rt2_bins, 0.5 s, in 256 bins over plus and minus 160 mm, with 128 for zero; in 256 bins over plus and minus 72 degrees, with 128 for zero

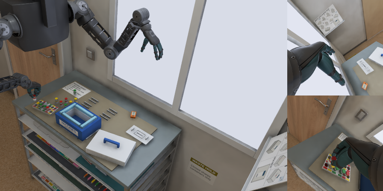R -42 -85 115, -6 -2 -100, -23 97 0, 12, tips 15 33 124, 23 61 125, 6 60 125, -10 43 56. L 546 342 525, 0 0 -100, -100 0 0, 96, tips 15 12 123, 21 -106 124, 4 -106 125, -13 -107 122. Base. Camera 1332 -798 1270, -45 66 -60, 77 63 11

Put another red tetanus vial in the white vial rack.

0 128 128 96 131 125 128 255 128 128 128 128 128 128 128 128 128 128 128 128 128 128 128 128 128 128 0 128 128 128 128 128 128 128 128 128 128 128 128 128 128 128
